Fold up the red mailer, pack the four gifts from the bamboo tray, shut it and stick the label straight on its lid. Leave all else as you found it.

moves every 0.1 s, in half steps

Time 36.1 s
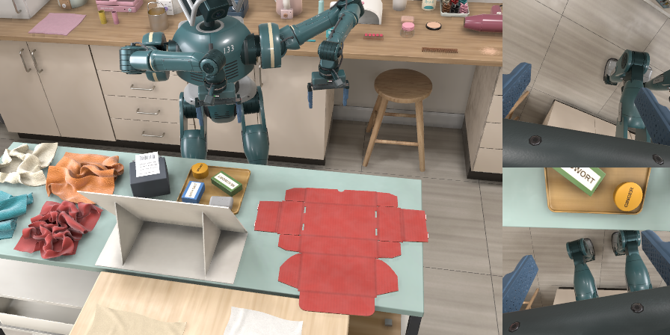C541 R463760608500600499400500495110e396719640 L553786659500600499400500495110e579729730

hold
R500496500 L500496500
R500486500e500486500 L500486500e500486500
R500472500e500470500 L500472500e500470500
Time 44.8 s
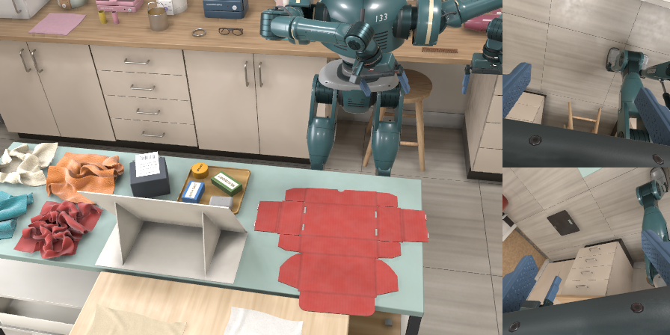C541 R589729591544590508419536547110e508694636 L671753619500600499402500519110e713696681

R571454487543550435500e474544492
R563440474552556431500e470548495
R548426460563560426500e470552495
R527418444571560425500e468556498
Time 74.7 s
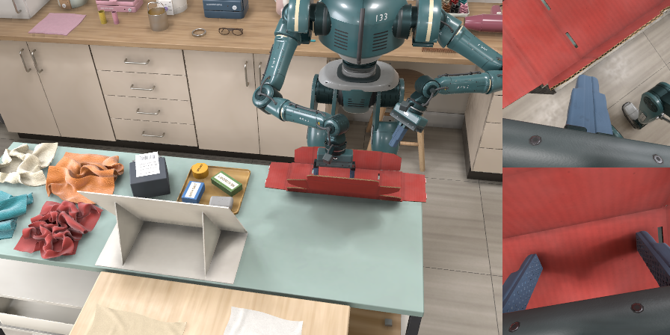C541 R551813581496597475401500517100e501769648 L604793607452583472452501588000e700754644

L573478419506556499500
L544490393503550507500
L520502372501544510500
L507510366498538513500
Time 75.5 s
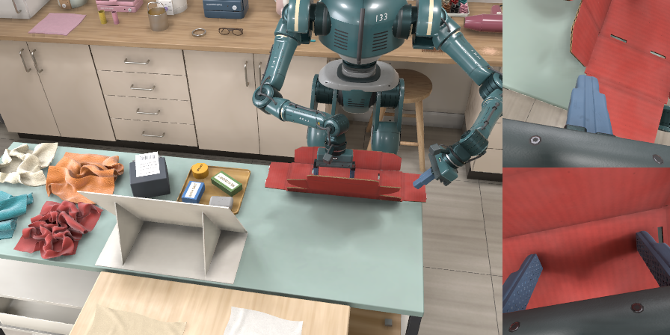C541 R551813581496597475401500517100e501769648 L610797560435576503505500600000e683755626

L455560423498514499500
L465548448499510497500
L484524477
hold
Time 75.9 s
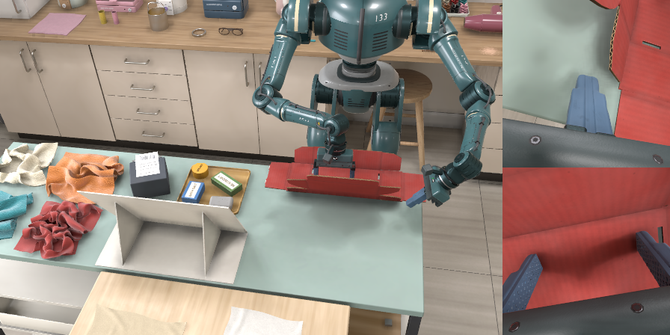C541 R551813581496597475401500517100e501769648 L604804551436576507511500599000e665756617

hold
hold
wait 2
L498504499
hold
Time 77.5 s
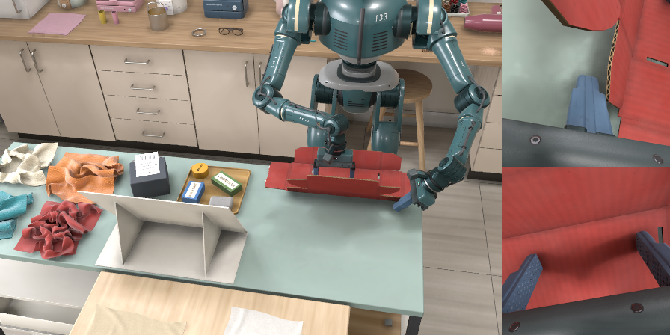C541 R551813581496597475401500517100e501769648 L595810554436577507510500599000e663759618

L512492544499480497500
L509486542501470496500
L504486541501460496500
L500486540501452496500
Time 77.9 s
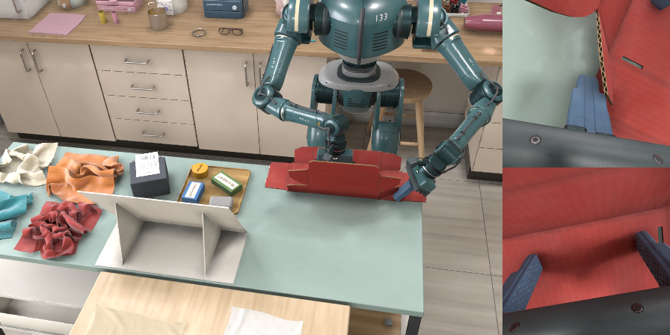C541 R551813581496597475401500517100e501769648 L597808563439579493490500599000e678760626

L494488542502448494500
L488490540503446495500
L480492537502446497500
L475496534504446498500e498508503
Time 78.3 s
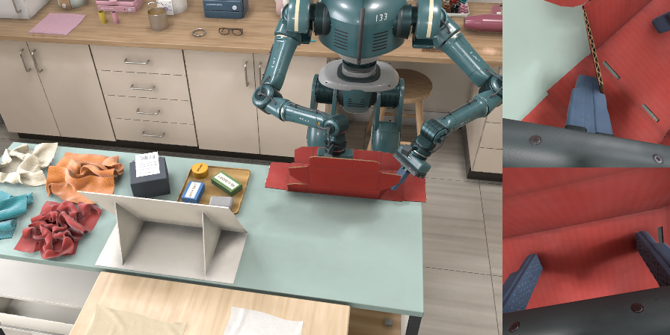C541 R551813581496597475401500517100e501769648 L595806572448581472453501588000e685760631

L467496529504450498500e479518496
L461496522501458498500
L457496515500468500500
L454500508502478501500
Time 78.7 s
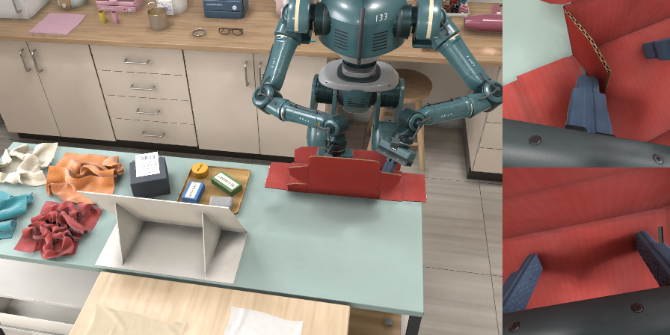C541 R551813581496597475401500517100e501769648 L589805577459582459430501572000e679765629

L451504499503488499500
L454506494
L471504493
L489502498500500500500
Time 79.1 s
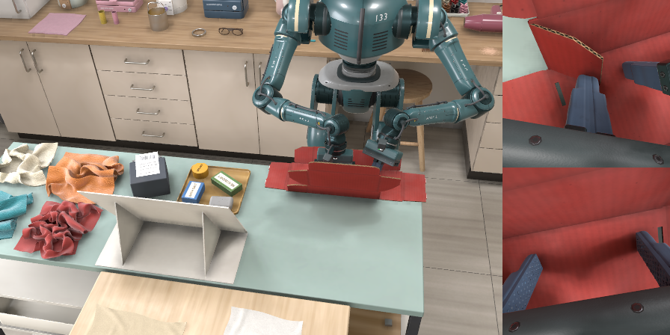C541 R551813581496597475401500517100e501769648 L579805576462582457425500566000e670768626

hold
hold
hold
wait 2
L511502498500502500500
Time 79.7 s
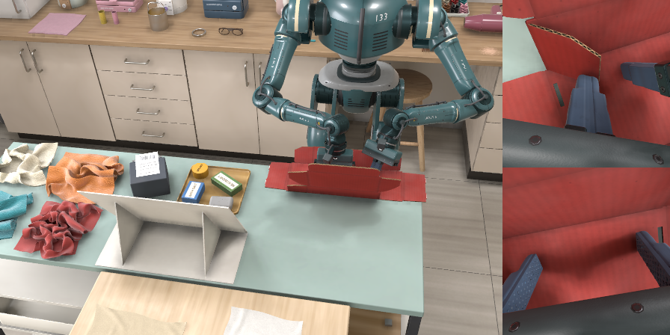C541 R551813581496597475401500517100e501769648 L579805576462582457425500566000e670768626

L546500499500510500500
L579494497500518500500
L585480487500520500500
L573462483500520500500
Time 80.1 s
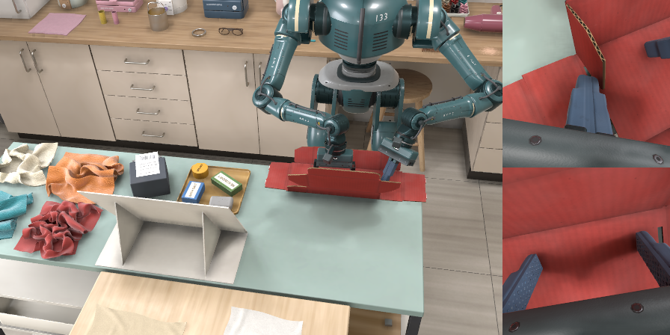C541 R551813581496597475401500517100e500769648 L592803576458582461432500573000e682762630

L558442502500526500500
L547434534502532501500
L543454566502534501500
L543480588501534498500
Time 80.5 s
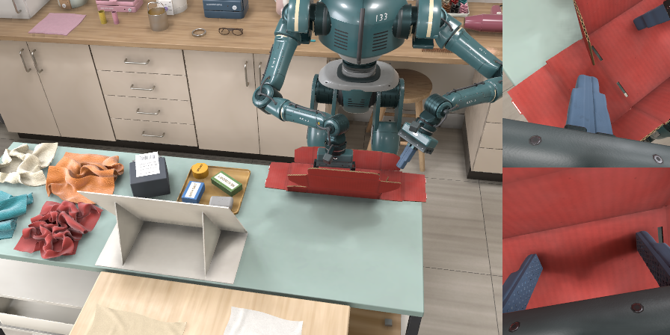C541 R551813581496597475401500517100e501769648 L603791582450581470449500586000e695752636

L539498597501532498500
L533512596502530501500
L514544584502526501500
L495572562503522499500e510508518
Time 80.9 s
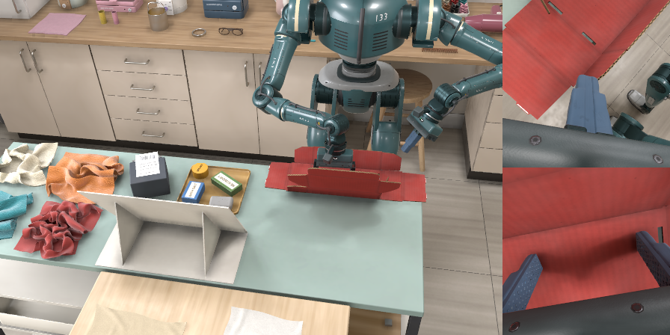C541 R551813581496597475401500517100e501769648 L609794602445582481468501595000e706746647

L481586526501516498500e486532496
L475580491501512498500e473540480
L480544468501516496500
L485506454500526493500
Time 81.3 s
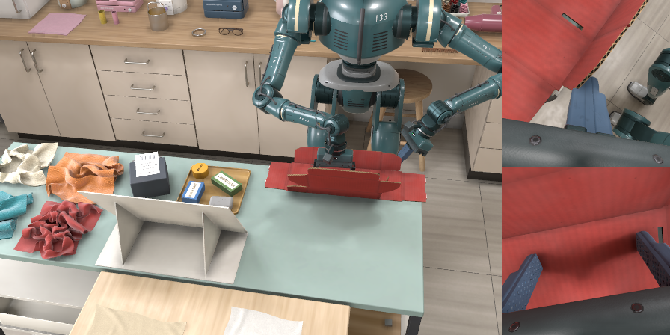C541 R551813581496597475401500517100e500769648 L605808602445582488479501598000e701752644

L483494453502532489500
L476494453502536487500
L468494457500536486500
L461490465500538486500
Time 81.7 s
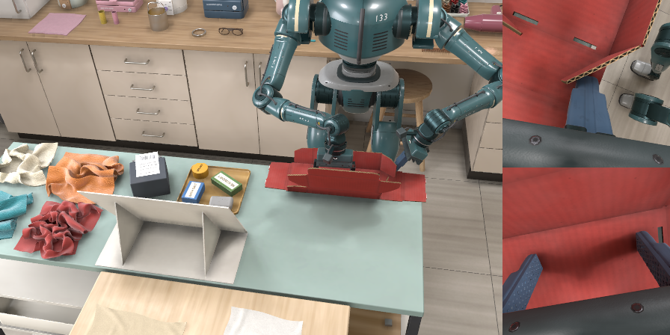C541 R551813581496597475401500517100e500769648 L601806594451587502505500600000e691754633

L457490474499538487500
L452494483497538491500
L448498495497538493500
L448500506499538497500
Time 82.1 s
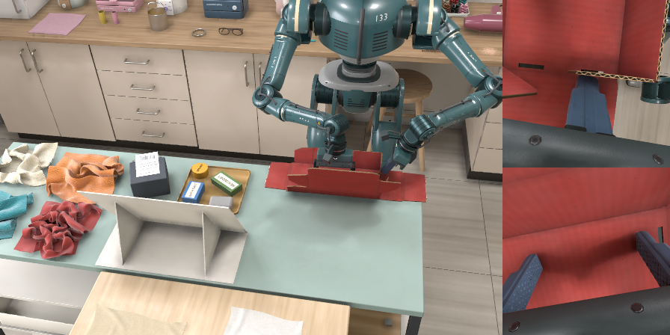C541 R551813581496597475401500517100e501769648 L591805590460590514533500594000e677755622

L449502519500536500500
L456504524500528500500
L473504516500516500500
hold
